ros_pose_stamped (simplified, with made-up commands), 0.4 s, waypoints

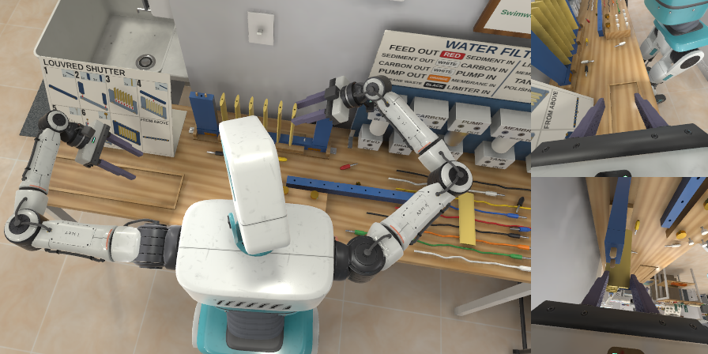R 517 -87 1010, 7 76 -64, -99 10 2, 49. L 359 405 913, -6 -66 -75, -100 9 0, 70. Base. Camera -210 -33 2106, 42 2 -91, 7 -100 0
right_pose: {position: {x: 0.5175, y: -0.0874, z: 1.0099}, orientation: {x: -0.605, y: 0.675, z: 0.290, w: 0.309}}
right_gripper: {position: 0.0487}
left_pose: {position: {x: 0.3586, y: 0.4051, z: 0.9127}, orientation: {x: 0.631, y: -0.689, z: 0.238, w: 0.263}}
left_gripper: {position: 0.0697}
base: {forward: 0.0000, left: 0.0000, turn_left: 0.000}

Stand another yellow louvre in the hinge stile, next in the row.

right_pose: {position: {x: 0.5349, y: -0.0892, z: 1.0076}, orientation: {x: -0.605, y: 0.675, z: 0.286, w: 0.312}}
right_gripper: {position: 0.0377}
left_pose: {position: {x: 0.3583, y: 0.4051, z: 0.9126}, orientation: {x: 0.631, y: -0.689, z: 0.238, w: 0.263}}
